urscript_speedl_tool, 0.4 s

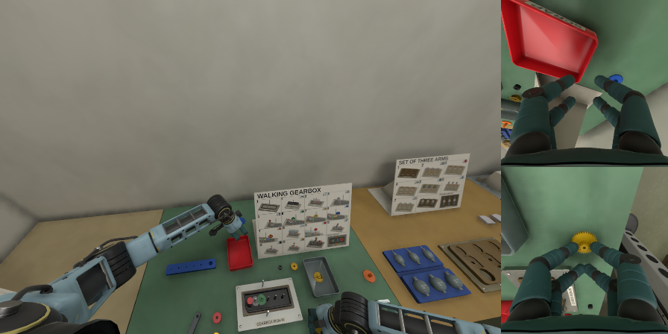R 217 759 68, -18 98 -3, 13 0 -99, 15, tips 18 -16 131, 19 16 132, -19 6 130, -19 -6 130. L -52 688 372, 25 96 14, -53 1 85, 27, tips 18 21 131, 19 -21 131, -19 -22 131, -19 22 131. Base. Camera 780, 0 66 76, 100 0 0

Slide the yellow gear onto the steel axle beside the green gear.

speedl(in_tool([0.000, 0.000, 0.000, 0.00, 0.00, 0.00]), a=5) # right
rq_move(254) # right
set_thumb([0.000, 0.000, 0.000]) # right
set_index([0.000, 0.000, 0.000]) # right
set_middle([0.000, 0.000, 0.000]) # right
set_ring([0.000, 0.000, 0.000]) # right
speedl(in_tool([-0.105, 0.132, 0.086, -0.36, -0.23, -0.95]), a=5) # left
rq_move(194) # left
set_thumb([0.000, 0.000, 0.000]) # left
set_index([0.000, 0.000, 0.000]) # left
set_middle([0.000, 0.000, 0.000]) # left
set_ring([0.000, 0.000, 0.000]) # left
set_base([0.000, 0.000, 0.000])
